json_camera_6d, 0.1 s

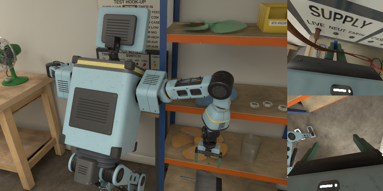R 353 374 1258, 3 90 43, 93 13 -34, 110. L -285 -138 1851, 21 38 90, 96 10 -27, 11. Base. Camera 1611, -3 -90 -44
{"right": {"position": [0.353, 0.374, 1.258], "rotation": [0.366, -0.414, 0.833, 0.930, 0.129, -0.344], "gripper": 0.110}, "left": {"position": [-0.285, -0.138, 1.851], "rotation": [0.194, -0.918, 0.346, 0.957, 0.100, -0.271], "gripper": 0.011}, "base": [0.000, 0.000, 0.000]}

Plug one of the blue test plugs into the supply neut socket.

{"right": {"position": [0.352, 0.374, 1.258], "rotation": [0.366, -0.414, 0.833, 0.930, 0.129, -0.344], "gripper": 0.110}, "left": {"position": [-0.287, -0.142, 1.850], "rotation": [0.193, -0.915, 0.353, 0.957, 0.097, -0.273], "gripper": 0.000}, "base": [0.000, 0.000, 0.000]}
